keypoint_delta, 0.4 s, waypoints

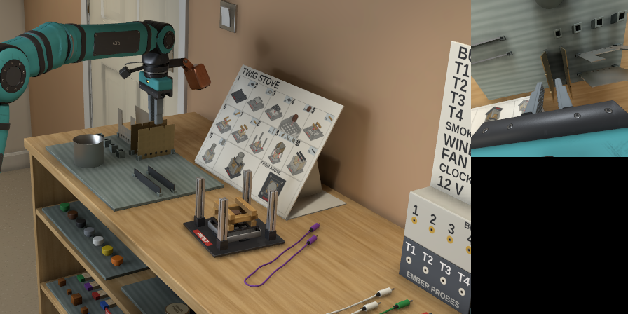R -192 670 1987, 0 100 0, -54 0 84, 24. Base. Camera 795, 2 36 93, 100 -4 0

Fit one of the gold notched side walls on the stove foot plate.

R501540501501501499500501499 B500500500
